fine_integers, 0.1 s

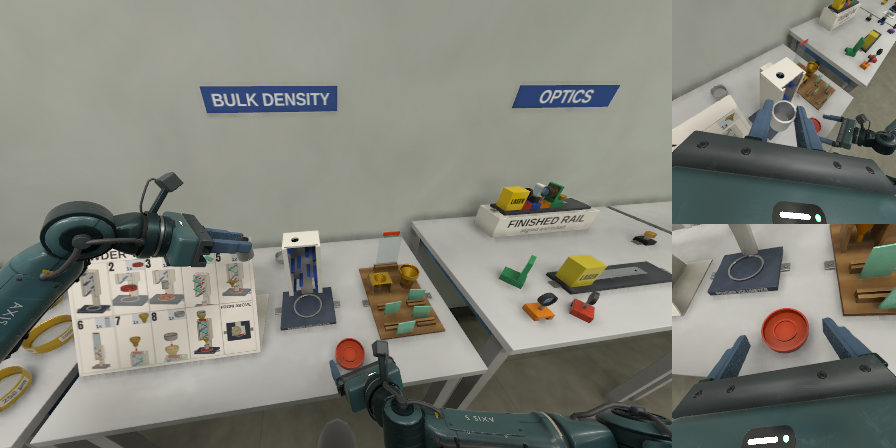R 400 -45 38, 78 28 -57, 35 -94 1, 102. L 470 192 336, 57 -62 -53, -73 -68 0, 31. Base. Camera 119 0 607, 84 0 -54, 0 -100 0
39968,-4474,3758,-26070,-4786,-13774,10200,47000,19171,33633,22507,-9824,12404,3058,0,0,0

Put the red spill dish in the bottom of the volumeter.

40367,-4273,3658,-26063,-4780,-13776,10200,46993,19170,33660,22506,-9799,12419,2548,-4,18,0
